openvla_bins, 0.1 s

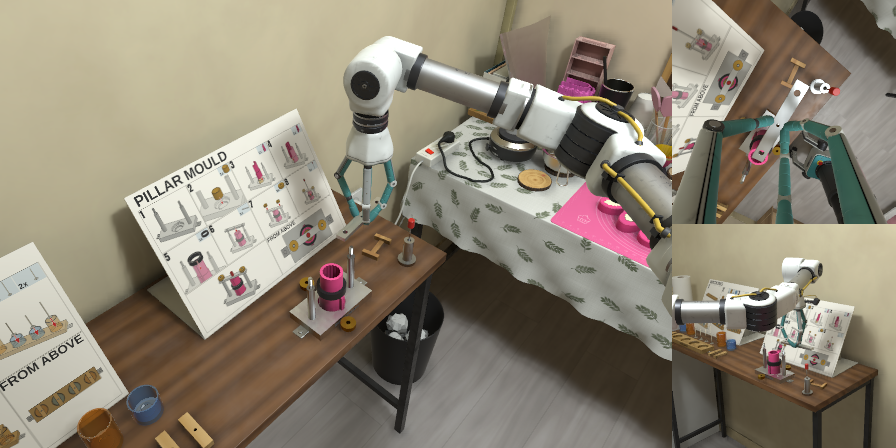R 59 -12 991, 1 76 65, 81 38 -45, 9, tips 0 -24 199, 4 3 199, -4 3 199. Base. Camera 798, 0 -76 -65

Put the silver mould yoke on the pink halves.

120 138 118 128 132 131 38 128 128 128 128 128 128 128 128 128 128 128 128
